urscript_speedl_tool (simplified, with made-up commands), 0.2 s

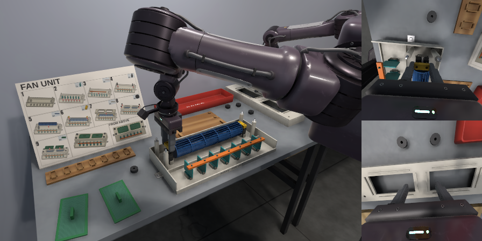R 422 505 1144, 0 100 0, -51 0 86, 71. L -39 494 679, 0 100 -1, -50 1 86, 39. Base. Camera 569, 0 51 86, 100 -1 0

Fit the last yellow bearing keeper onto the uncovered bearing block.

right: speedl(in_tool([0.000, 0.000, 0.000, 0.00, 0.00, 0.00]), a=5)
right: rq_move(91)
left: speedl(in_tool([-0.001, -0.001, 0.023, 0.00, 0.00, 0.00]), a=5)
left: rq_move(254)
set_base([0.000, 0.000, 0.00])
